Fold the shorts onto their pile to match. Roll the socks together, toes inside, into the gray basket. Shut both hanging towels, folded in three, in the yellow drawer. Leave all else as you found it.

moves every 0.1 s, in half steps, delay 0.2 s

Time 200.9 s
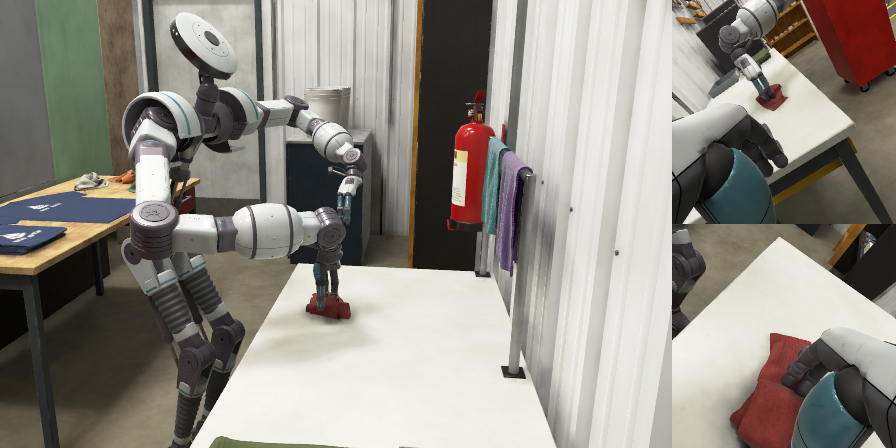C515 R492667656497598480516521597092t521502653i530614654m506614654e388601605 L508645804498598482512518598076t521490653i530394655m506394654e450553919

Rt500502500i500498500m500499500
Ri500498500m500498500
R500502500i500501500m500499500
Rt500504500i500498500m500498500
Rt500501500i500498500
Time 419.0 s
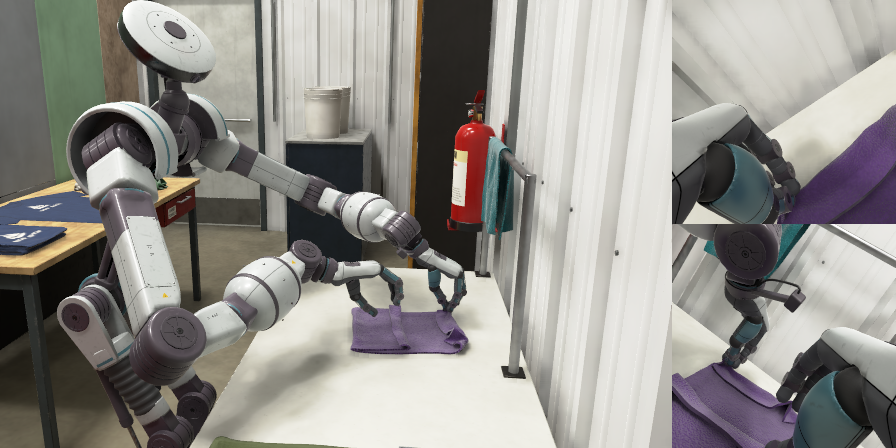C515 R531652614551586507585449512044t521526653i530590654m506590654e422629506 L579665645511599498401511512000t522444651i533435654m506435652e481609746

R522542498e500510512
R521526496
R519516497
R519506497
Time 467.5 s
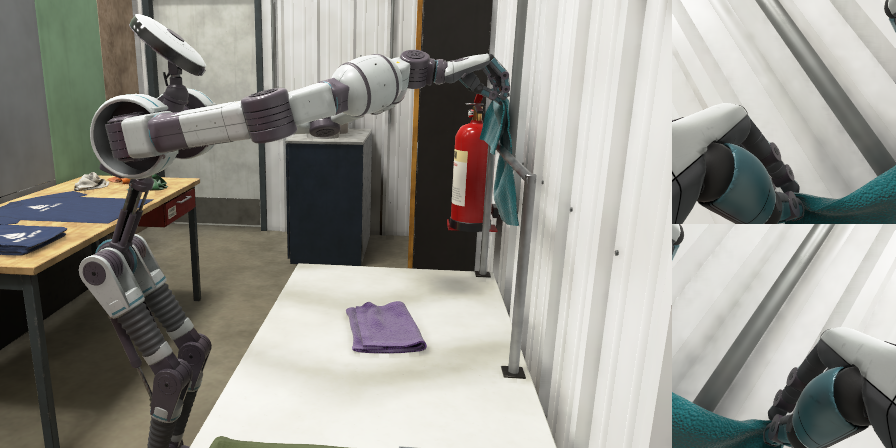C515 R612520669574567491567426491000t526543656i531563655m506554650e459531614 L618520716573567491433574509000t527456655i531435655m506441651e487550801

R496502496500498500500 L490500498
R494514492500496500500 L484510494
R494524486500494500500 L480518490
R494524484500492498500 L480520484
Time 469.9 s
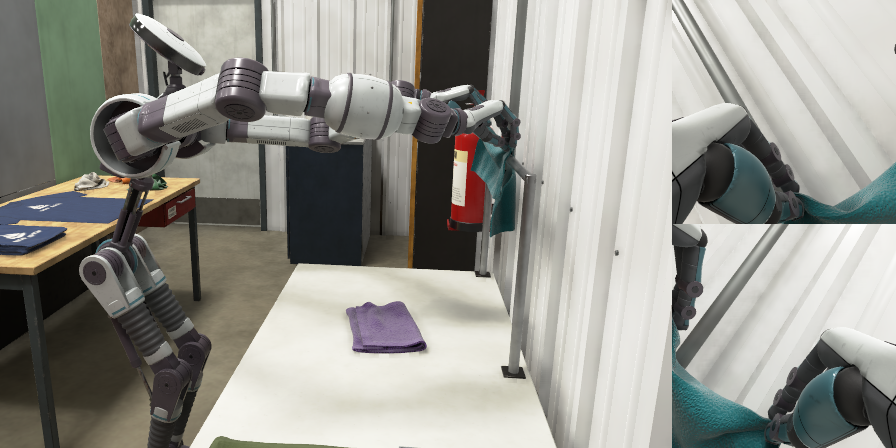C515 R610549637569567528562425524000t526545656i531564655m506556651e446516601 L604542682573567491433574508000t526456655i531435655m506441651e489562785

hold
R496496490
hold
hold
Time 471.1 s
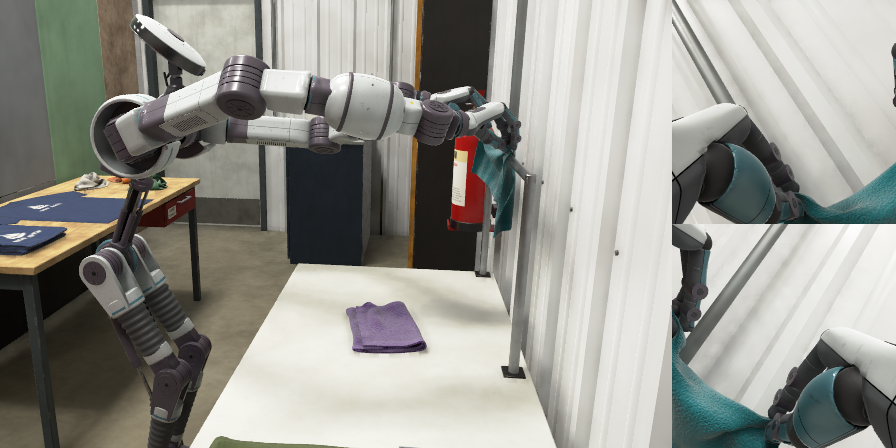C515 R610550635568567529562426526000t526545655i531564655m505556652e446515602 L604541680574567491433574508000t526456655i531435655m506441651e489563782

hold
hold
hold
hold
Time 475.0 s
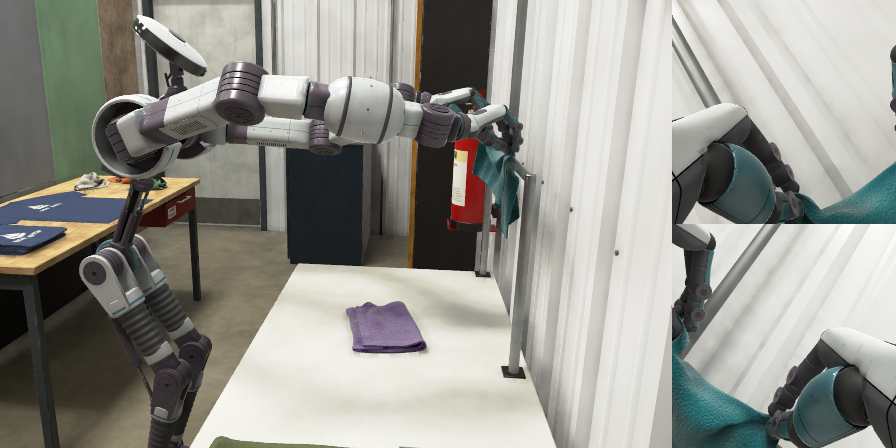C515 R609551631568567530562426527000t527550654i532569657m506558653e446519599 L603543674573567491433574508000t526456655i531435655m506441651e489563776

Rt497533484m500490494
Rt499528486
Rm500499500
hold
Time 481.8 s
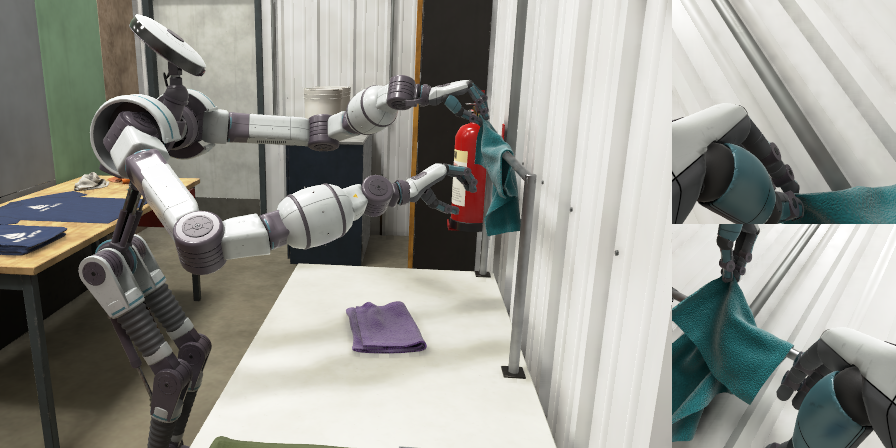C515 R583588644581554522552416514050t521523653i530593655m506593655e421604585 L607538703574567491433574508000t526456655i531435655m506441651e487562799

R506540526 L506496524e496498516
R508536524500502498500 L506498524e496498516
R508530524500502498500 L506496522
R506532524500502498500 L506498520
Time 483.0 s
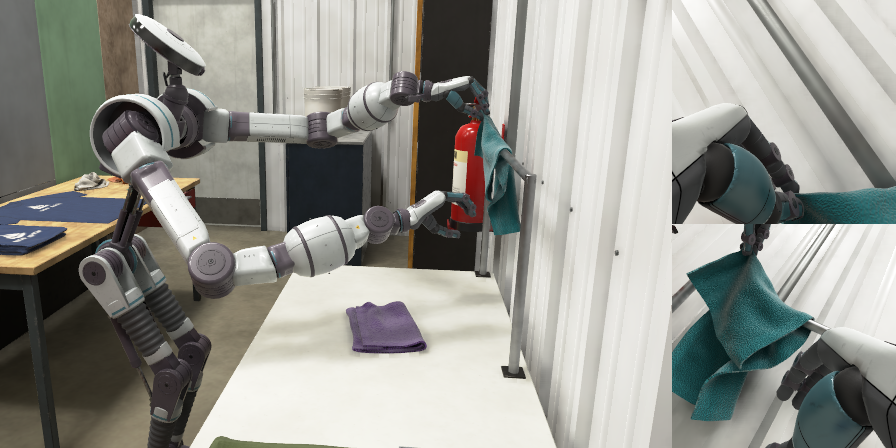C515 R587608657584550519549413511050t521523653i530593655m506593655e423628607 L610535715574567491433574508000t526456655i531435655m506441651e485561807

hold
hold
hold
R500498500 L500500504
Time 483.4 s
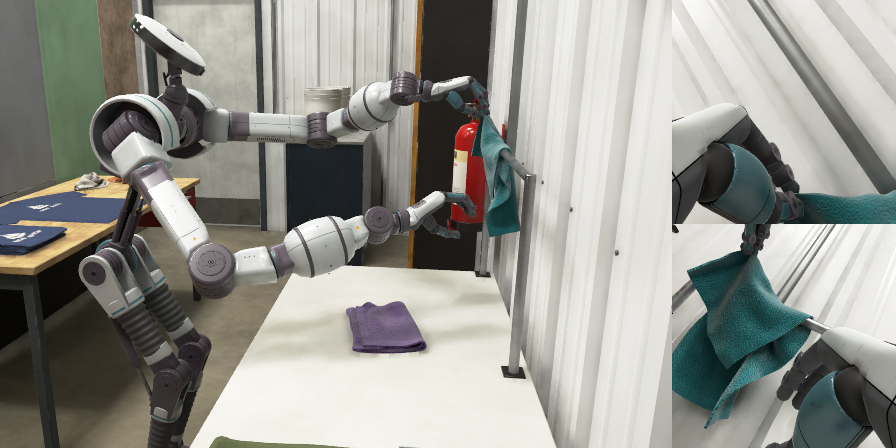C515 R587608657585550519549413511050t521523653i530593655m506593655e423628607 L610535715574567491433574508000t526456655i531435655m506441651e485561807

R500496500 L502500506
hold
hold
hold
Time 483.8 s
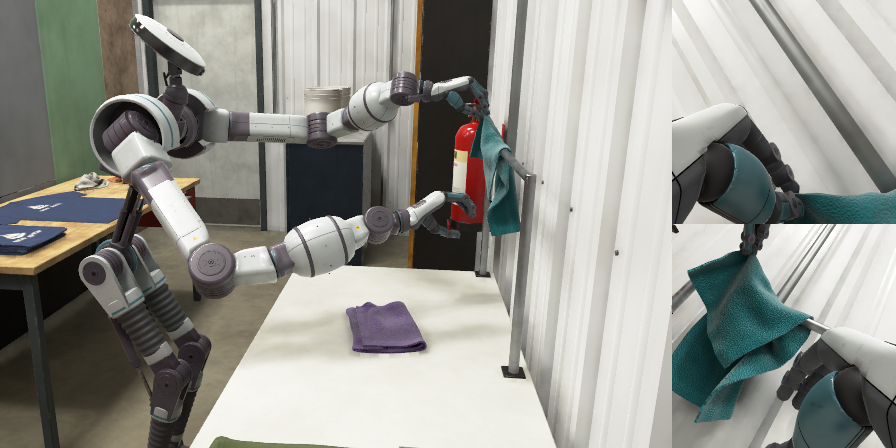C515 R587608657585550519549413511050t521523653i530593655m506593655e423628607 L611535716574567491433574508000t526456655i531435655m506441651e485561808

hold
hold
hold
hold
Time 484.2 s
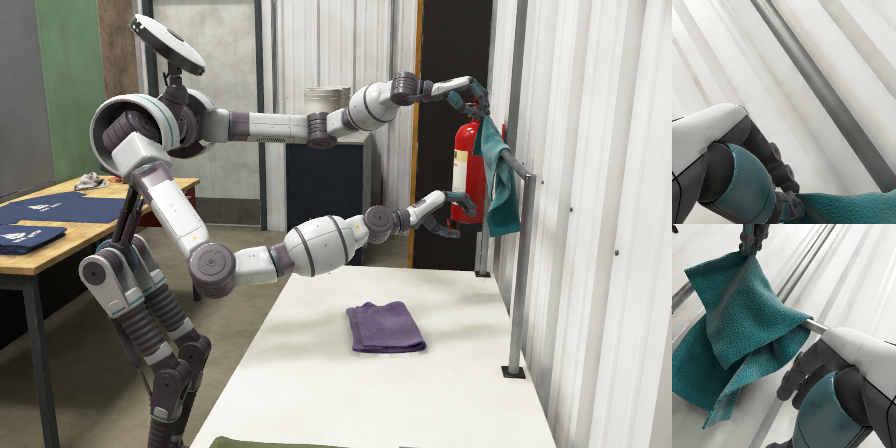C515 R587608657584550519549413511050t521523653i530593655m506593655e423628607 L611535716574567491433574508000t526456655i531435655m506441651e485561808

hold
hold
hold
hold
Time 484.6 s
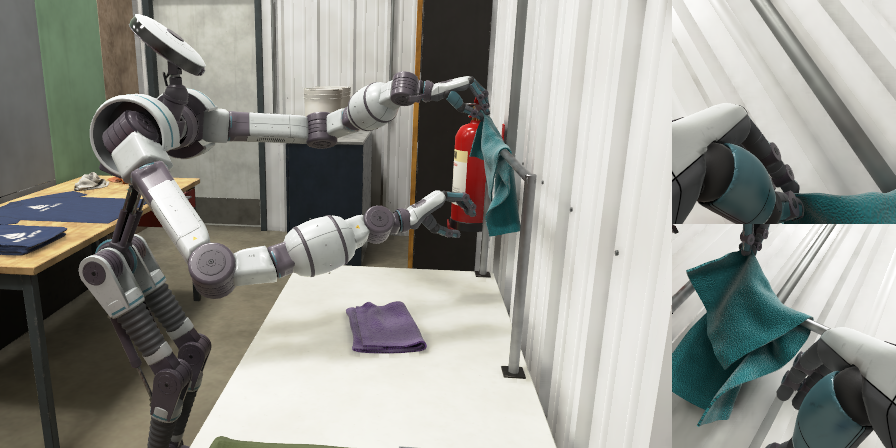C515 R587608657584550519549413511050t521523653i530593655m506593655e423628607 L611535716574567491433574508000t526456655i531435655m506441651e485561808

hold
hold
hold
hold
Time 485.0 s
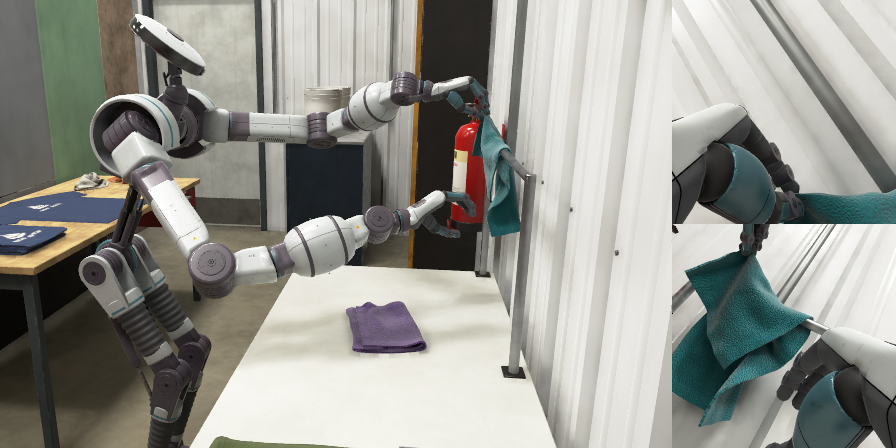C515 R587608657584550519549413511050t521523653i530593655m506593655e423628607 L611535716574567491433574508000t526456655i531435655m506441651e485561808

hold
hold
hold
hold
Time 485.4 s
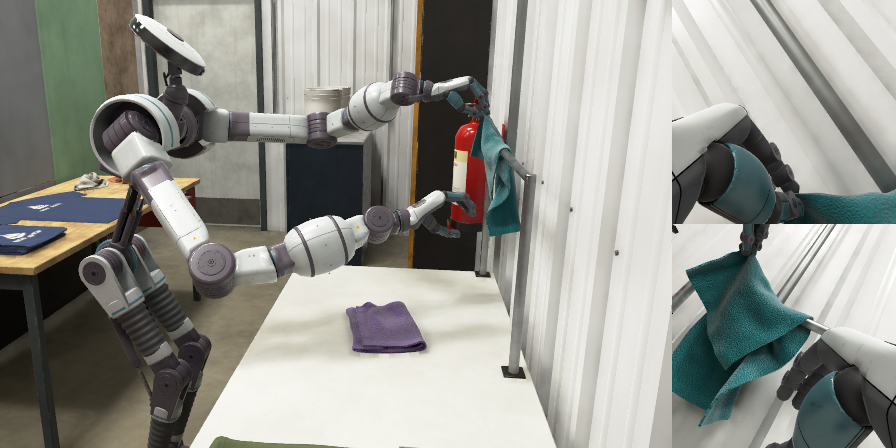C515 R587608657584550519549413511050t521523653i530593655m506593655e423628607 L611535716574567491433574508000t526456655i531435655m506441651e485561808

hold
hold
hold
hold
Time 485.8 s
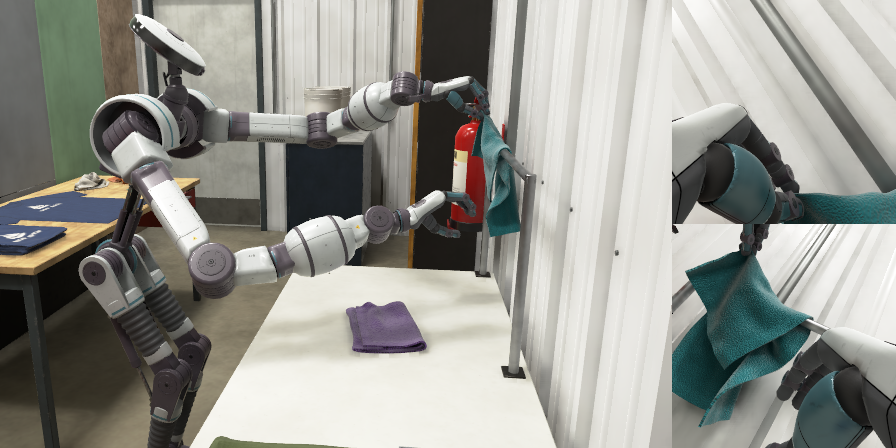C515 R587608657584550519549413511050t521523653i530593655m506593655e423628607 L611535716574567491433574508000t526456655i531435655m506441651e485561808

hold
hold
hold
hold
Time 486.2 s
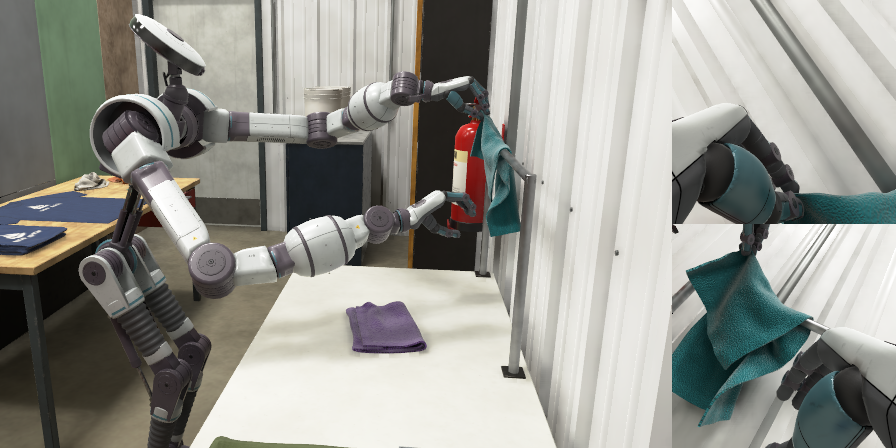C515 R587608657584550519549413511050t521523653i530593655m506593655e423628607 L611535716574567491433574508000t526456655i531435655m506441651e485561808

hold
hold
hold
hold
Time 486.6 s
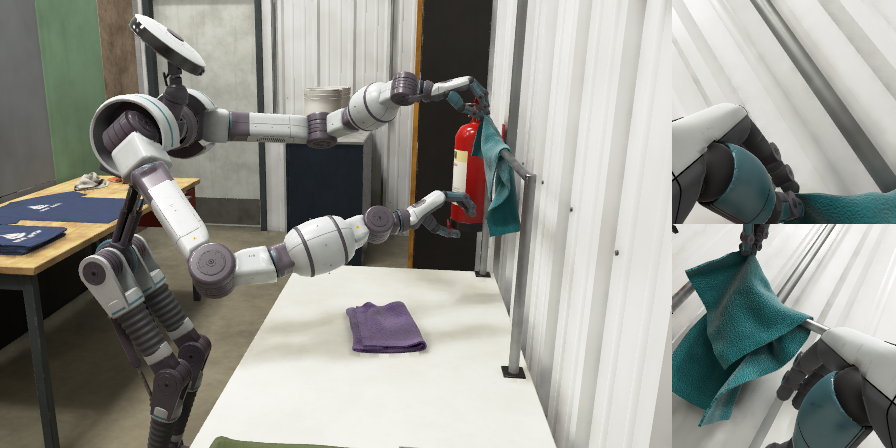C515 R587608657584550519549413511050t521523653i530593655m506593655e423628607 L611535716574567491433574508000t526456655i531435655m506441651e485561808

hold
hold
hold
R502500506494498498500
R504502510486496498500
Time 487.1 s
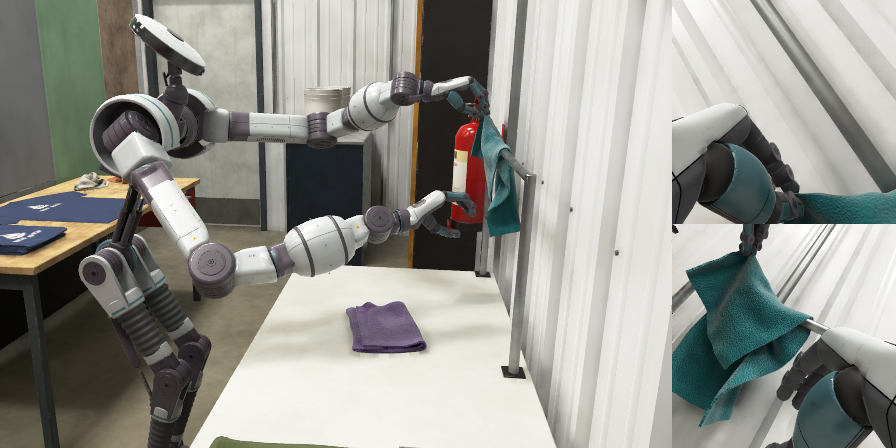C515 R587608657584550519549413511050t521523653i530593655m506593655e423628607 L611535716574567491433574508000t526456655i531435655m506441651e485561808

R506502512482496496500
R506502512482494496500
R506502514480494496500
R506500512478494496500
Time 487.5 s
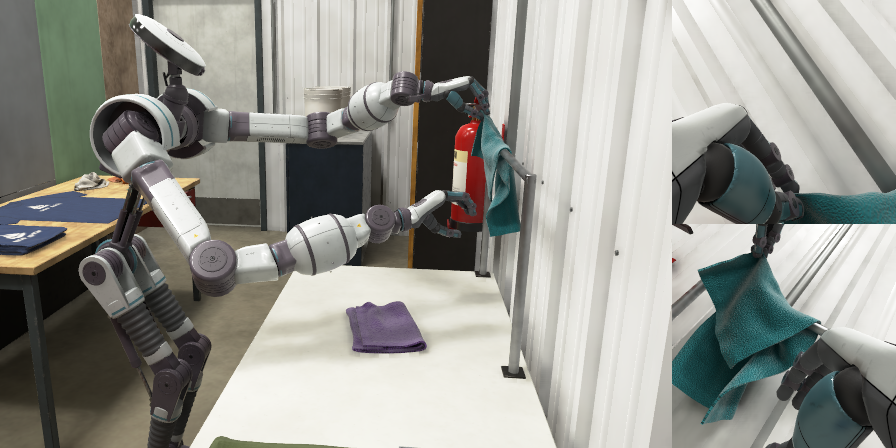C515 R587608658585550517547414519050t521523653i530593655m506593655e424625605 L611535716574567491434574508000t526456655i531435655m506441651e485561808

R504504516478494496500
R506502516476492496500
R508502518474492496500
R510500518472492494500
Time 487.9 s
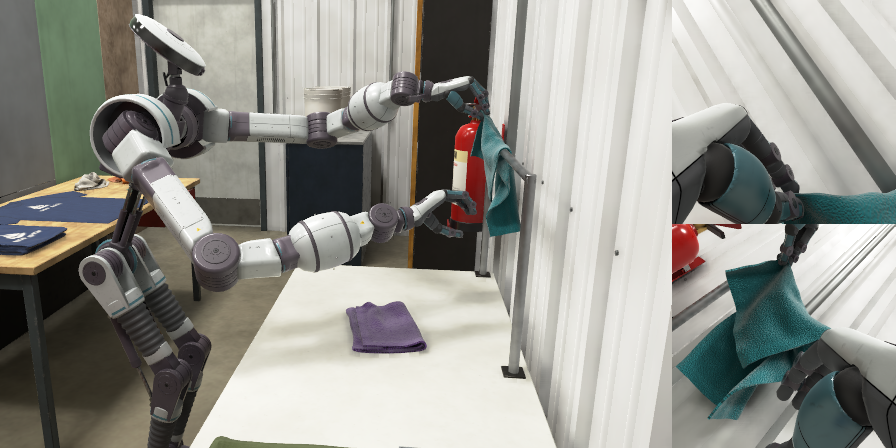C515 R589608661586549513543416533050t521523653i530593655m506593655e426620602 L611535716574567491434574508000t526456655i531435655m506441651e485561808

R508504522470490494500
R508502522468490494500
R510502522468490494500
R510504522466490494500
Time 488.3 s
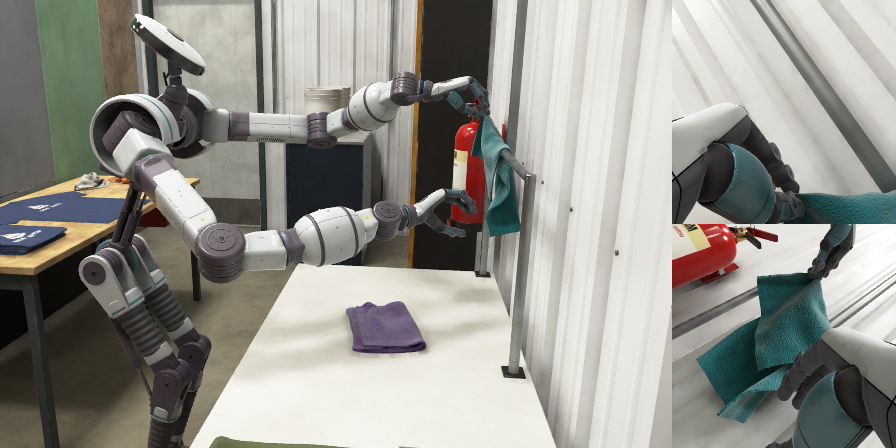C515 R590609665588547508537423551050t521523653i530593655m506593655e430612599 L611535716574567491433574508000t526456655i531435655m506441651e485561808

R510504522466490494500
R508502522466490494500
R508504524466490494500
R510504522466490494500
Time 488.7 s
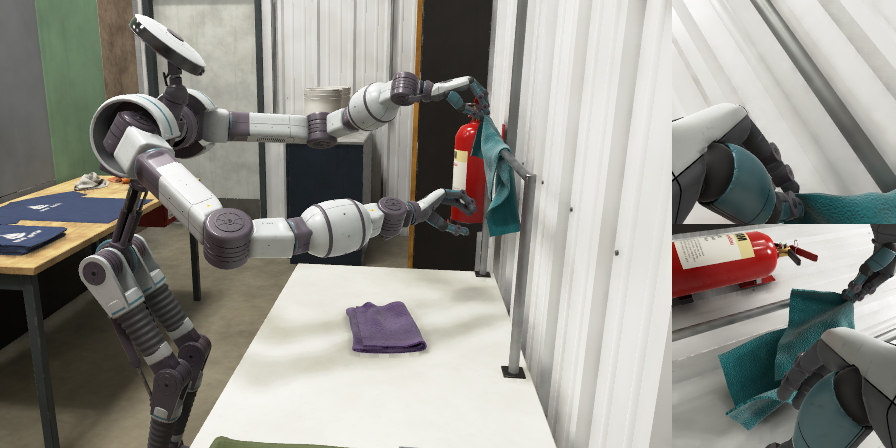C515 R593609669590544503529435571050t521523653i530593655m506593655e435602597 L611535716574567491434574508000t526456655i531435655m506441651e485561808

R510504522466490494500
R510504522468490496500
R508502522470490496500
R508502520470490496500
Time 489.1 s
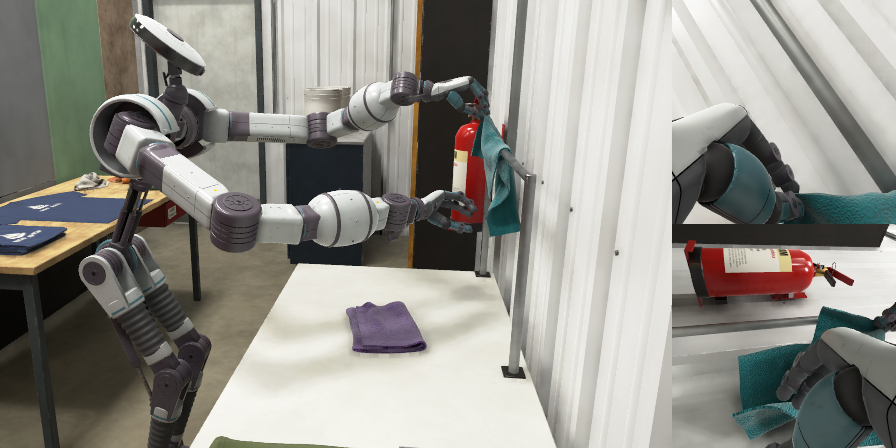C515 R595610674592539499521453586050t521523653i530593655m506593655e440592596 L611535716574567491434574508000t526456655i531435655m506441651e485561808

R508504516472492496500
R508502516474492496500
R506504514476494496500
R506502514478494496500
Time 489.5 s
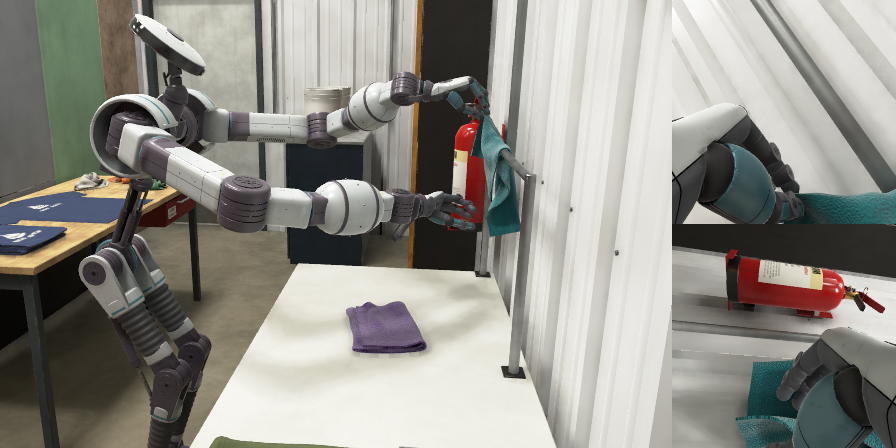C515 R596610678594535497514472595050t521523653i530593655m506593655e445581597 L611535716574567491434574508000t526456655i531435655m506441651e485561808

R506502514480494498500
R506500514482494498500
R504502512482494498500
R504504510484496498500
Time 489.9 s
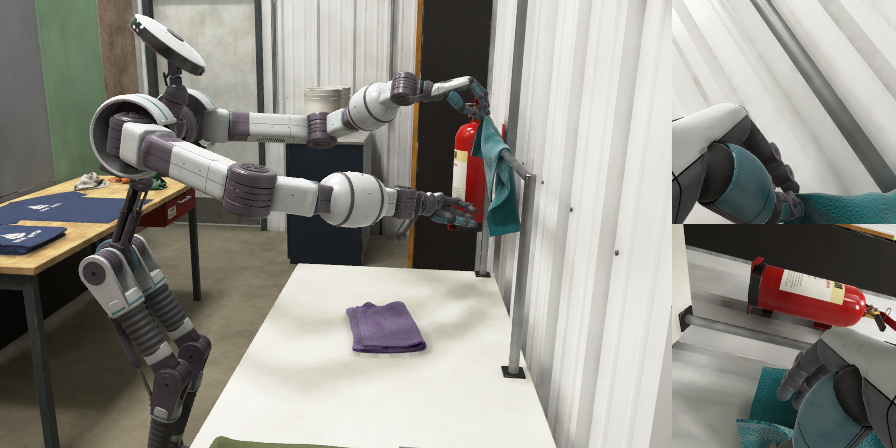C515 R598611681595531496509487599050t521523653i530593655m506593655e449573599 L611535716574567491433574508000t526456655i531435655m506441651e485561808

R504500506490498498500
hold
R500500500498500500500
hold
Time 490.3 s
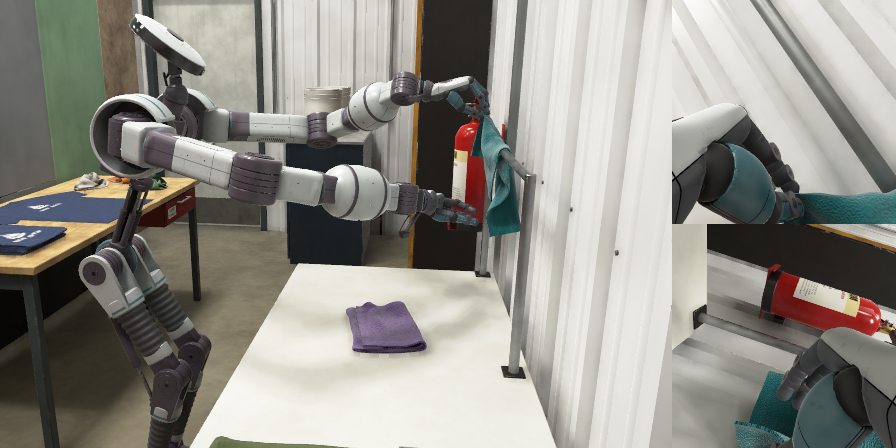C515 R599611683596529495506497600050t521523653i530593655m506593655e452567601 L611535716574567491434574508000t526456655i531435655m506441651e485561808

hold
R510504502
R522508500
R534510500
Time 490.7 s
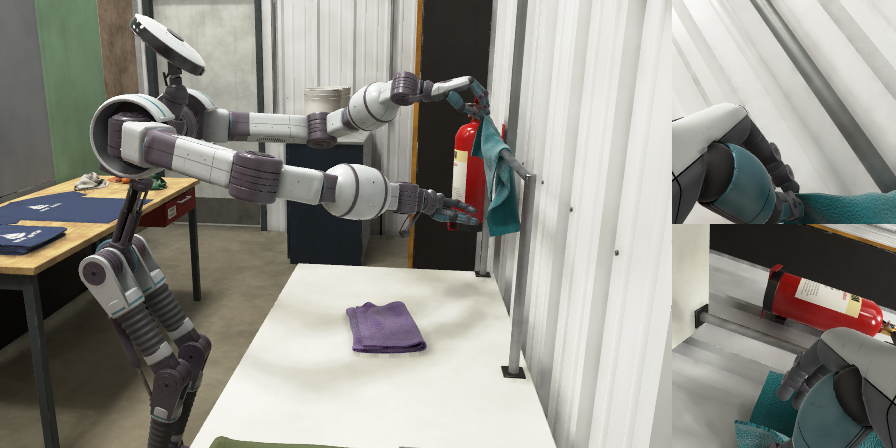C515 R599611682596528495506498600050t521523653i530593655m506593655e452567601 L611535716574567491434574508000t526456655i531435655m506441651e485561808

R540510499
R546508499
R550510497
R552510497
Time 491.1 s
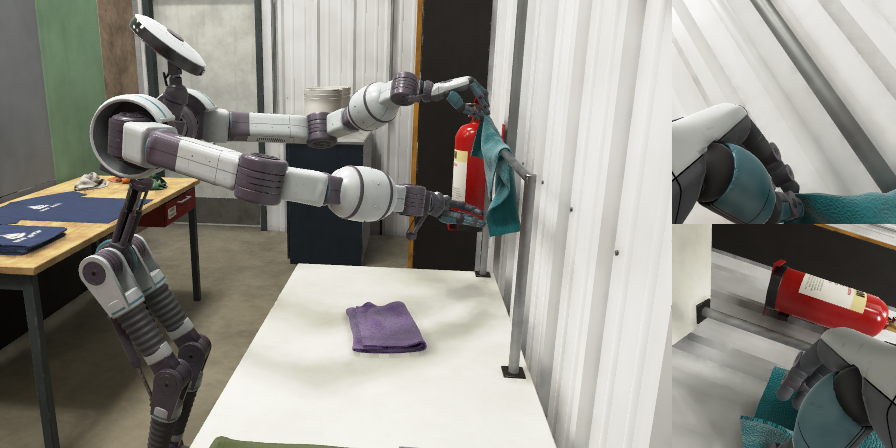C515 R605613683596529495505498600050t521523653i530593655m506593655e455569606 L611535716574567491433574508000t526456655i531435655m506441651e485561808

R552508497t500502500i500498500m500498500
R548506499t500503500
R542506499t501509499i500494499m500497499
R536504498t500502500i500497500m500497500
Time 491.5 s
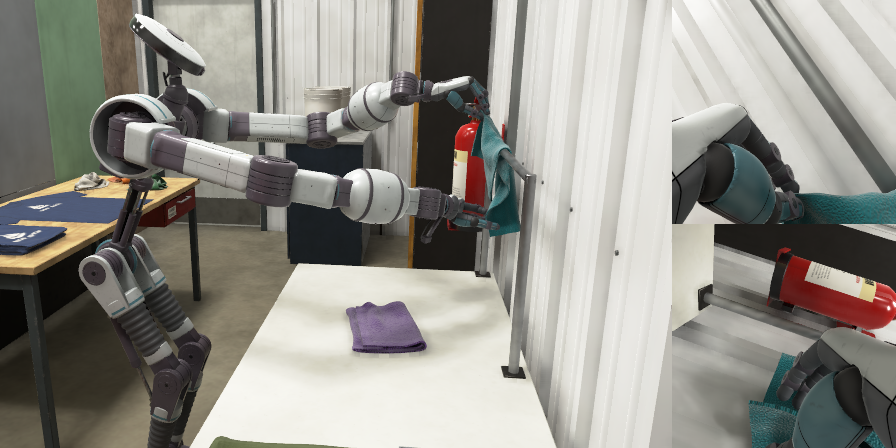C515 R615614682596529496505498600049t521523653i530592655m506593655e460572616 L611535716574567491433574508000t526456655i531435655m506441651e485561808

R530502498t500502500i500498500m500498500
R518502498t501510498i500493499m500496499
Rt500499500i500499500m500499500
Rt500502500i500498500m500498500
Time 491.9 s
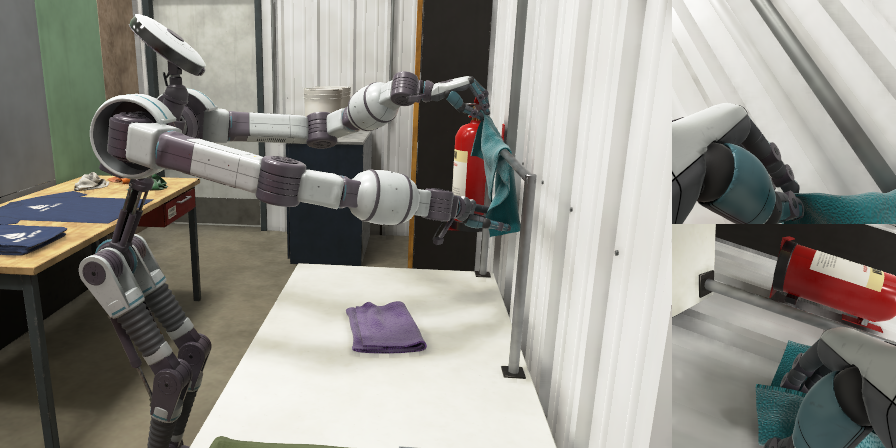C515 R623615682596529496505498600041t522528653i530588655m506590655e465574626 L611535716574567491433574508000t526456655i531435655m506441651e485561808

Rt499497501
Rt500502500i500496500m500496500
Rt500503500i500496500m500495500
Rt500504500i500496500m500495500
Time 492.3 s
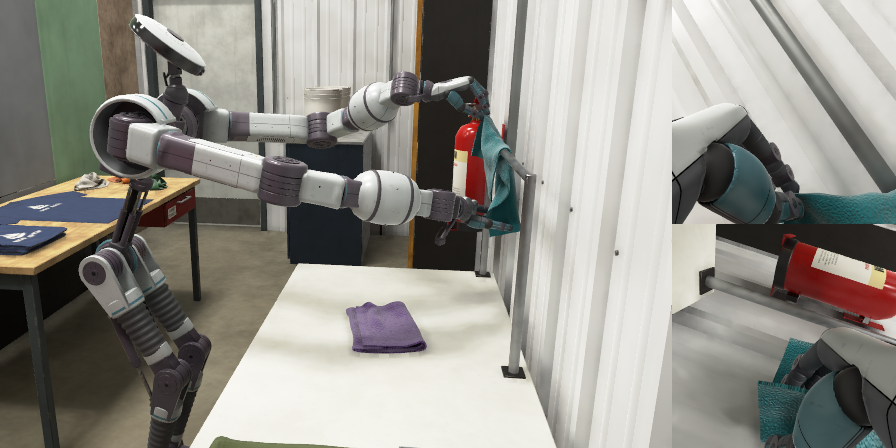C515 R624615681596529495506498600035t522531653i530585654m506587654e465574627 L611535716574567491434574508000t526456655i531435655m506441651e485561808

Ri500496500m500495500
Rt499503500i500496500m500495500
Rt499503500i500496500m500495500
Rt500503500i500496500m500495500
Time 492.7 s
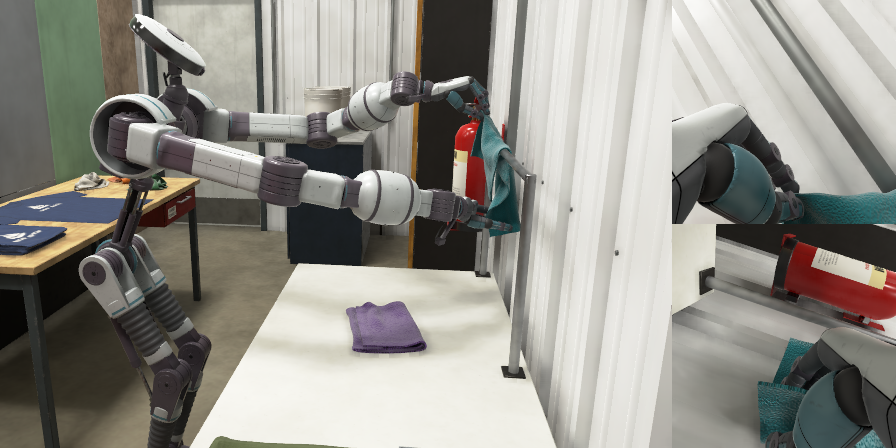C515 R624616682596529495506498600026t522534653i530580654m506581654e465574627 L611535716574567491433574508000t526456655i531435655m506441651e485561808

Rt500503500i500496500m500495500
Rt500503500i500496500m500495500
Rt500503500i500496500m500495500
Rt500504500i500495500m500495500
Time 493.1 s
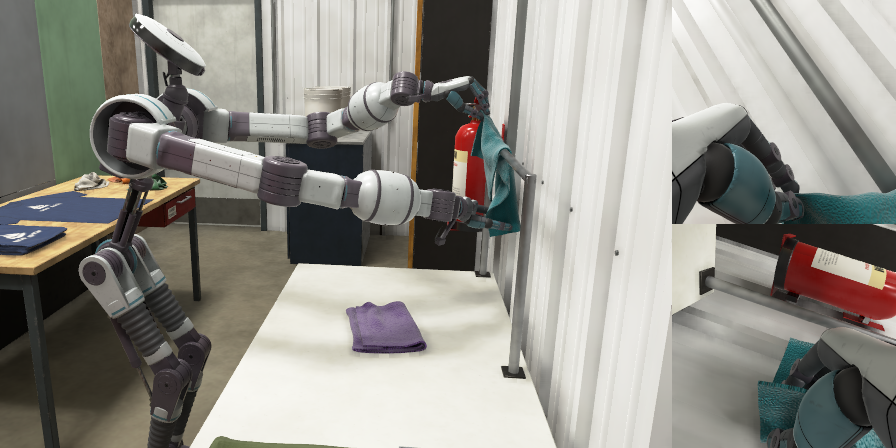C515 R624616681596529495506498600018t521537653i530575654m506575654e465574627 L611535716574567491433574508000t526456655i531435655m506441651e485561808

Ri500495500m500495500
Rt500504500i500495500m500495500
Rt500504500i500495500m500495500
Rt500504500i500495500m500495500
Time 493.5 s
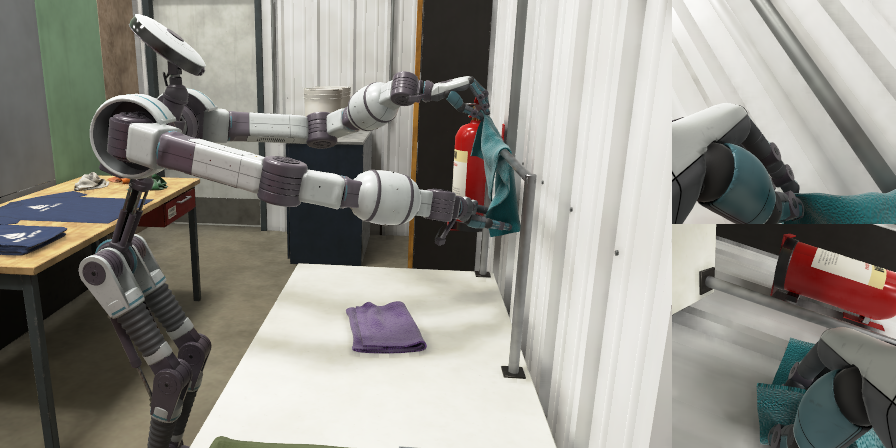C515 R624616681596529495506498600006t522542653i530569655m506568655e465574627 L611535716574567491433574508000t526456655i531435655m506441651e485561808

Rt500505500i500494499m500495500
Rt500503499i500496499m500499499
Rt501517495i499489496m500494497
Rt503529489i498481492m501490494
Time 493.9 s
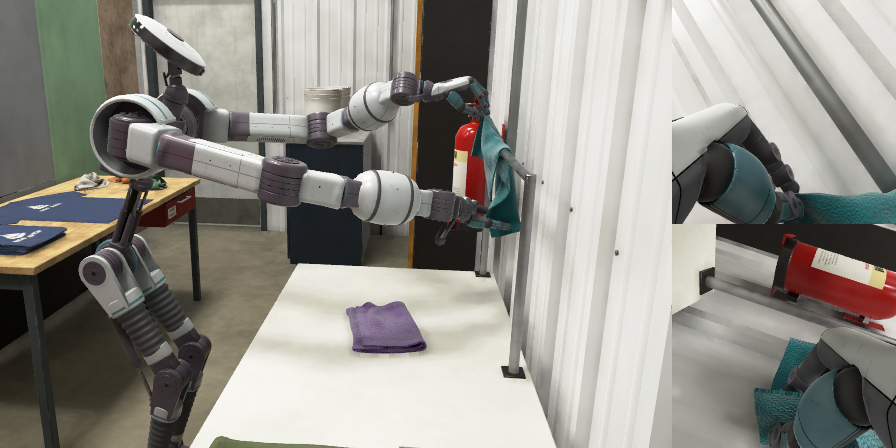C515 R624616681596529495506498600002t521542654i530565655m506564656e465574627 L611535716574567491433574508000t526456655i531435655m506441651e485561808

Rt504538484i498476489m501486493
hold
hold
hold
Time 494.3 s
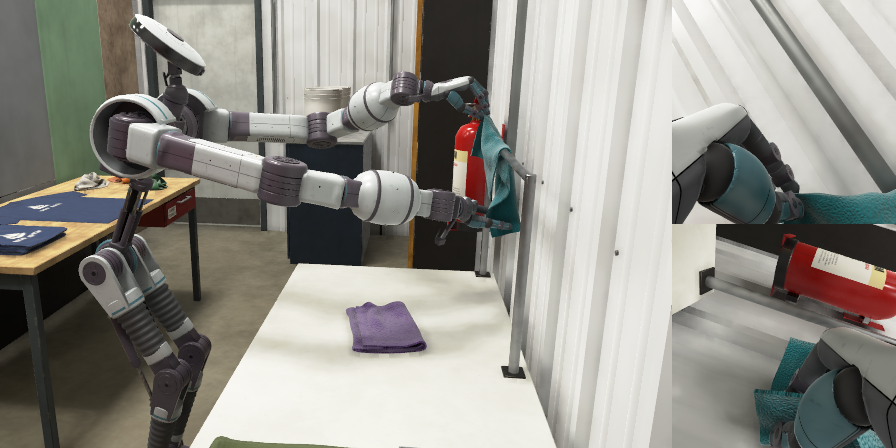C515 R624616681596529495506498600000t520543654i528563655m505564655e465574627 L611535716574567491433574508000t526456655i531435655m506441651e485561808

Ri498477489
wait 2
R500506500i499476489 L500506500
R500512500 L500514500
R500518502t505538484 L502520498
R502520502 L502522498
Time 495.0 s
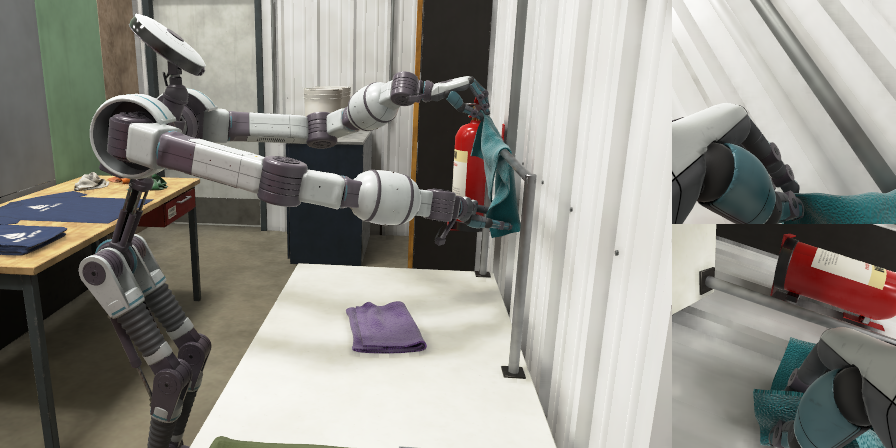C515 R624616681596529495506498600000t520543654i529563655m504564656e465574627 L611535716574567491434574508000t526456655i531435655m506441651e485561808

R502522502m503485493 L502524496e498510504
R500526500 L502528498e498510504
R500528500t505539484 L502528498e498512502
R500528500 L502528496e498514500
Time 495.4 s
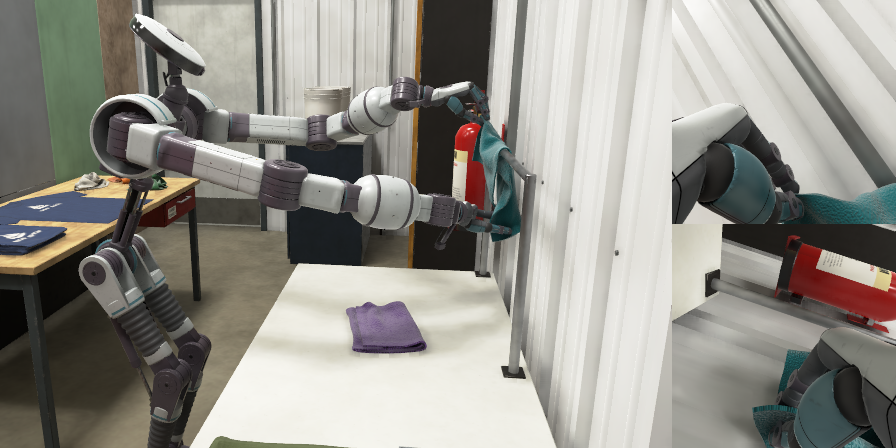C515 R624619682596529495505498600000t521542654i530562655m504564656e465577629 L611540716574567491433574508000t526456655i531435655m506441651e484564808

R500532500m501485492 L504530496
R502532500 L506526496
R504532498i499476489 L506520496
R502530498 L504520496
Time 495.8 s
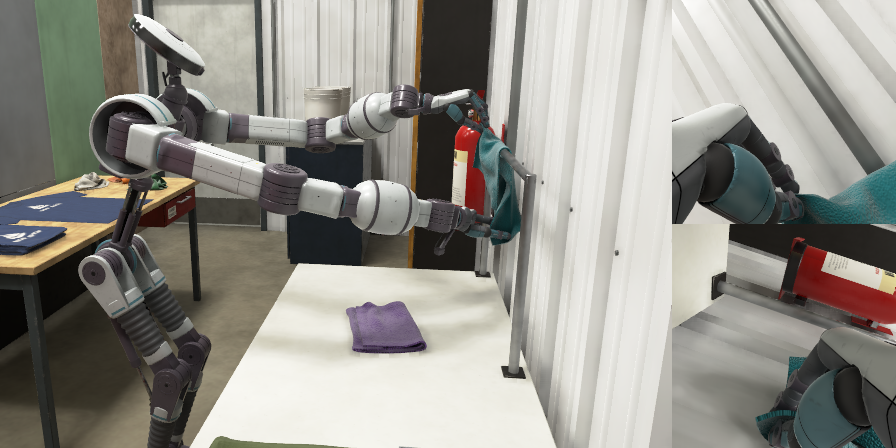C515 R623623682596528495505498600000t521543654i530563655m504564656e465580631 L611546715574567491434574508000t526456655i531435655m506441651e484567808

R502528498
hold
hold
hold
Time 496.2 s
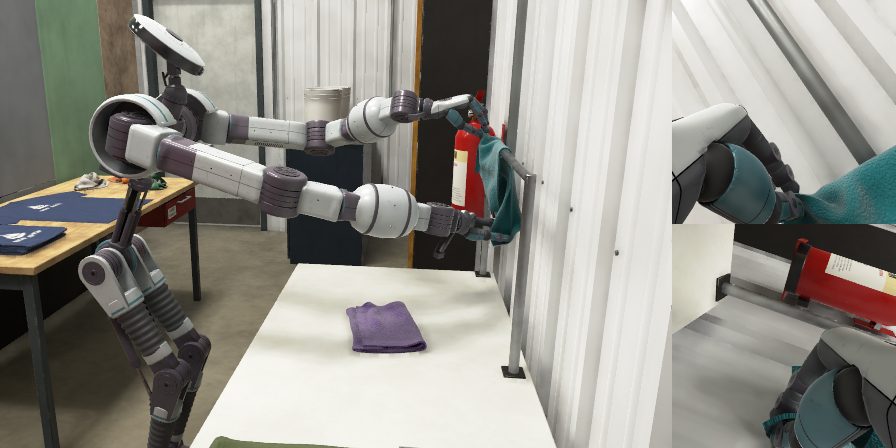C515 R623626683596528495505498600000t518542654i529562655m502564656e465582632 L611549715574567491434574508000t526456655i531435655m506441651e484569808

hold
hold
L508504498
L512504498
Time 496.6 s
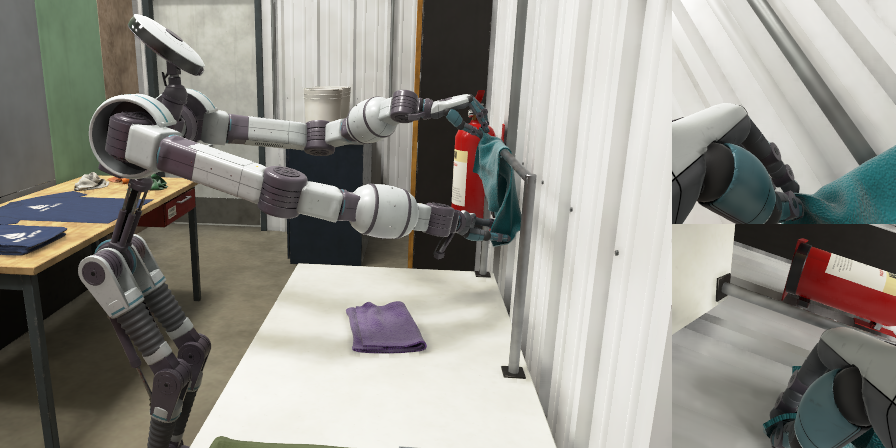C515 R623626683596527495505498600000t518542654i529562655m502564656e465582633 L611549715574567491434574508000t526456655i531435655m506441651e484569808

hold
L508504498
L506504498
hold
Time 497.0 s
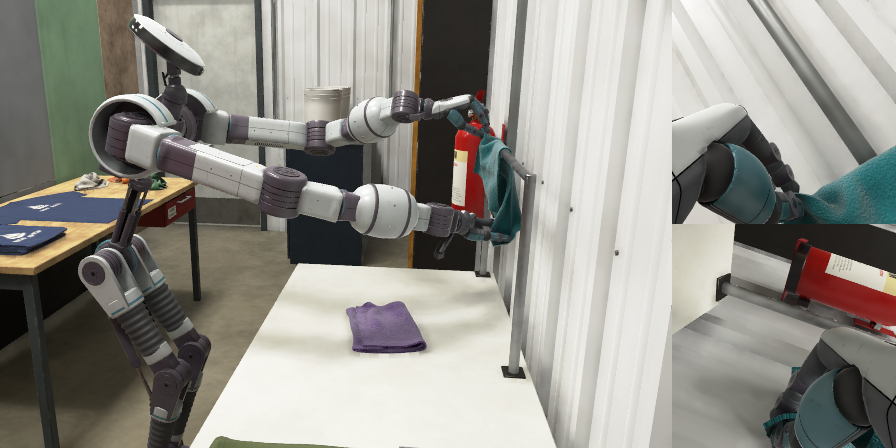C515 R624626683596527495505498600000t518542654i529562655m502564656e465582632 L612549715574567491434574508000t526456655i531435655m506441651e484569807

hold
hold
R484520498500500500500
R466518502500500496500
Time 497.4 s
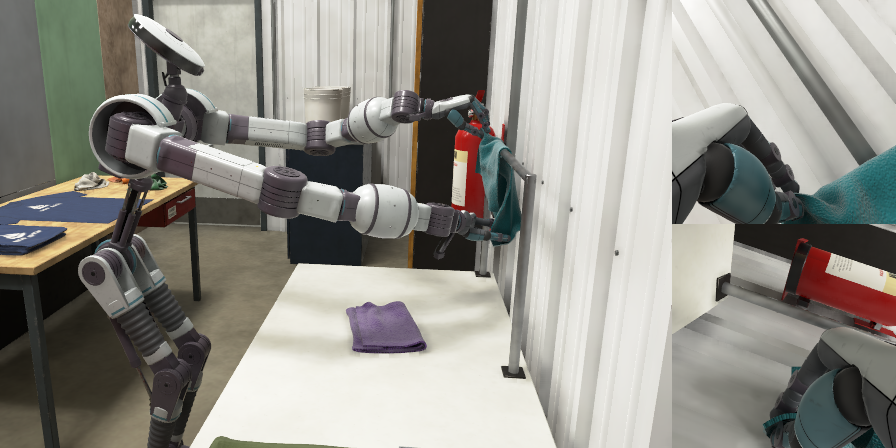C515 R624626683596527495505498600000t518542654i529562655m502564656e465582632 L612549715574567491434574508000t526456655i531435655m506441651e484569807

R456516503500500494500t507540484
R456512503500500494500
R456510505500500494500i499476489
R454508505500498494500
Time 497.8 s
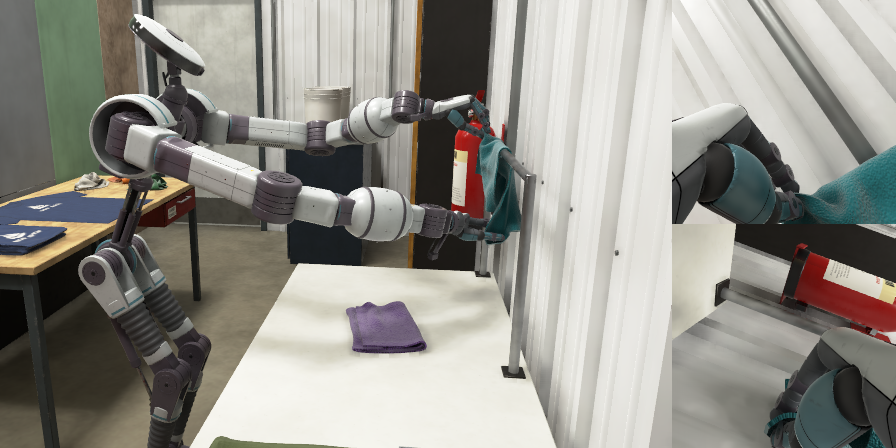C515 R618625684597524495505498600000t518542654i529562655m502564656e461585624 L612549715574567491434574508000t526456655i531435655m506441651e484569807

R454504507500498492500
R456502503500500492500
R470508502
hold
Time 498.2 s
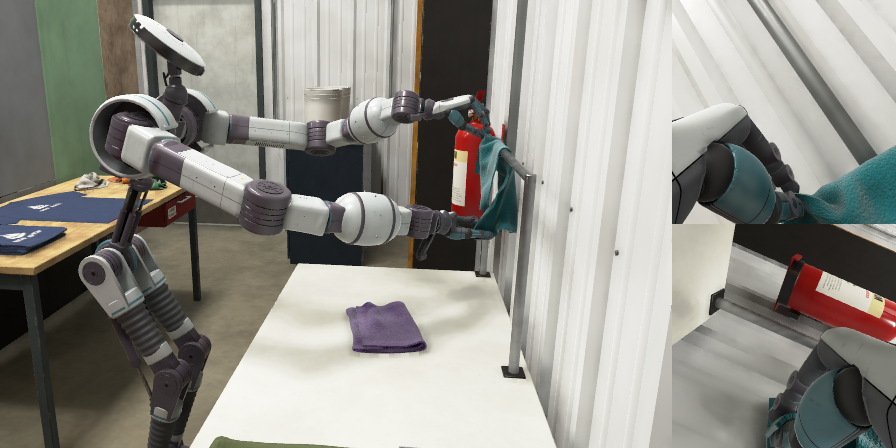C515 R610623685598519495505498600000t518542654i531561654m502565657e455589614 L612549715574567491434574508000t526456655i531435655m506441651e484569807

R496514502t507541483
hold
hold
R478508502498500498500
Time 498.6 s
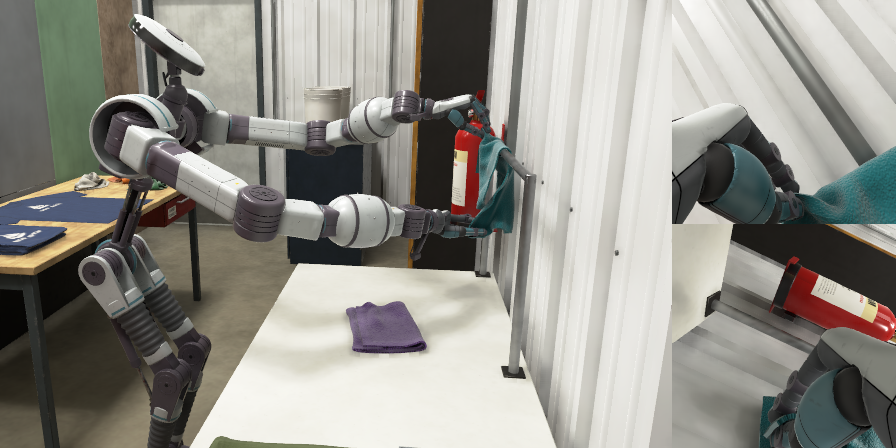C515 R606622685599517495505498600001t518542654i531561654m502565657e452591611 L612549715574567491434574508000t526456655i531435655m506441651e484569807

R462500505498500494500
R452492507498500492500
R454490507500498492500
R456488507500498492500
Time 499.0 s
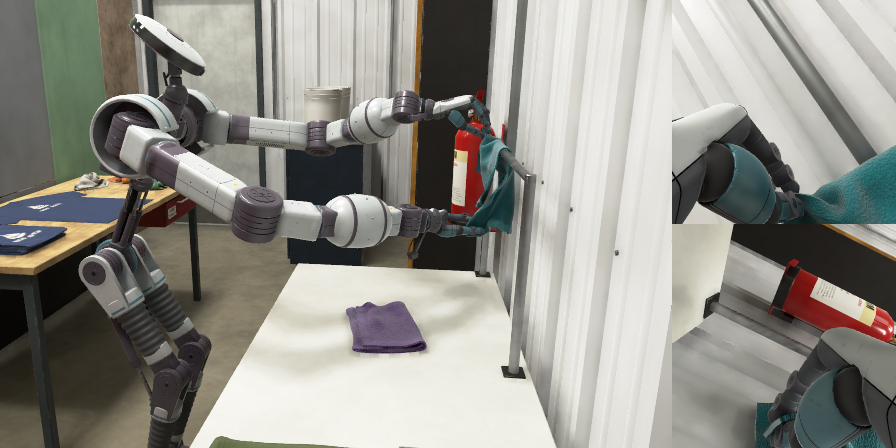C515 R603621686599514495505499600001t518542654i531561654m502565657e450592609 L612549715574567491434574508000t526456655i531435655m506441651e484569807

R456486507500500492500
R458480507498500492500
R460482507498500492500
R472490504
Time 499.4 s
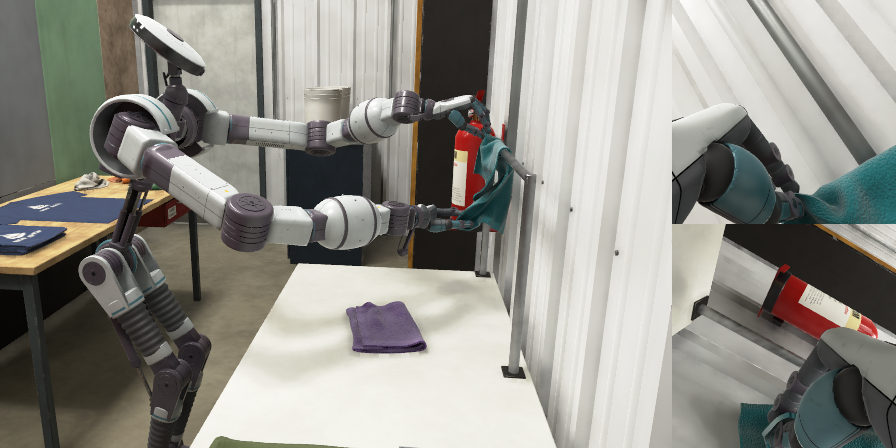C515 R595616688600509495505499600000t518542655i531558654m503562656e445596603 L613549715574567491434574508000t526456655i531435655m506441651e484569807

hold
R492508500
hold
hold
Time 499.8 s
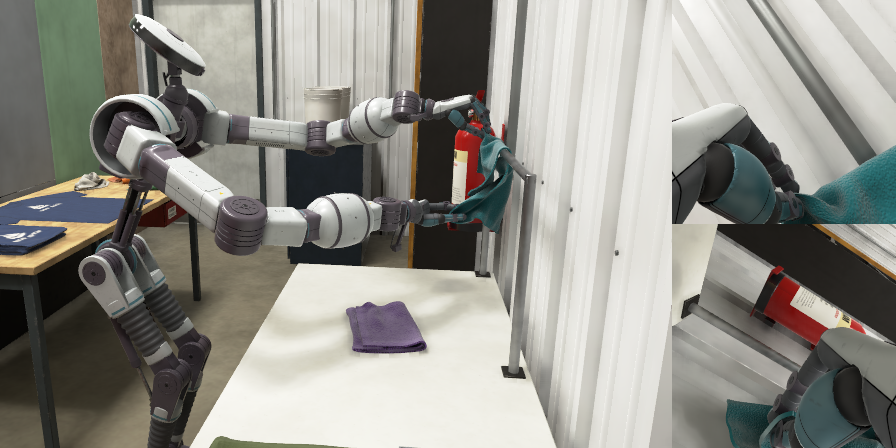C515 R591611688600505495505500600000t519542654i531558654m503561655e442596601 L612549715574567491434574508000t526456655i531435655m506441651e484569807

hold
L500488496
L500478494
L502466490
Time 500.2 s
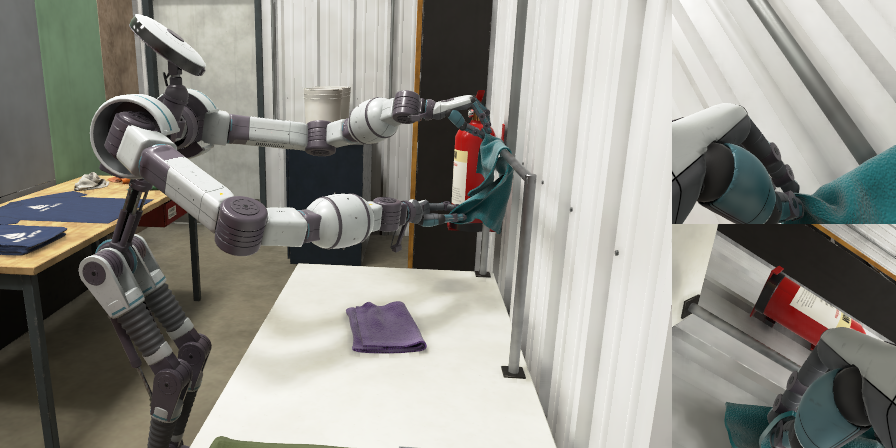C515 R591612688600505495505500600000t519542654i531558654m503561655e442597601 L613549715574567491434574508000t526456655i531435655m506441651e484569807

L502464490e506474490
L502456488e506470488
L500452488e506470486
R492508502 L500450486e506470482
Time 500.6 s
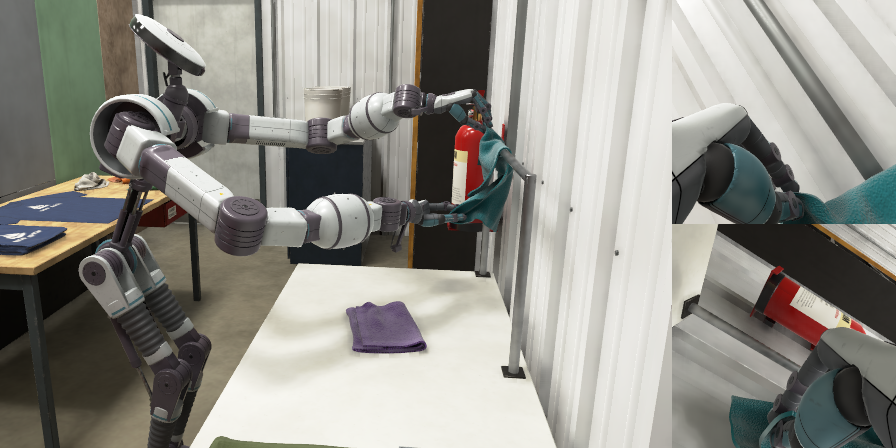C515 R591612688600505495505500600000t519542654i531558654m503561655e442597601 L613544713574567491433574508000t526456655i531435655m506441651e485565805

L502446488e506466482
L500444488e506466482
L498442488e506466482
L498446488e504468482
